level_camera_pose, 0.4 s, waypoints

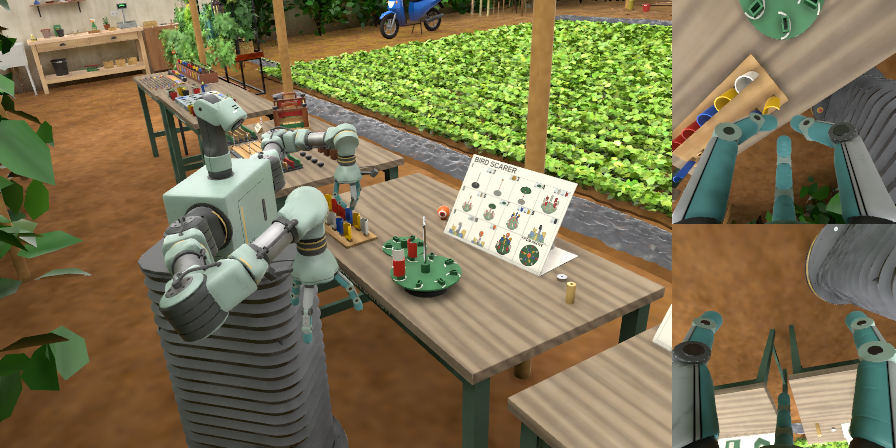R -91 664 999, 1 100 0, 28 0 96, 142, tips 0 -82 147, 71 41 147, -71 41 147. L -20 773 1818, -2 100 0, 33 1 -94, 20, tips 0 18 146, 16 -9 146, -16 -9 146. Base. Camera 942, -4 42 91, 100 9 0
R477666500501600500528500596142t500500500i500500500m500500500 L495693704498600500533501406020t500500500i500500500m500500500 B500500500

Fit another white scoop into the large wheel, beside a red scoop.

L477702745499600500557500418020
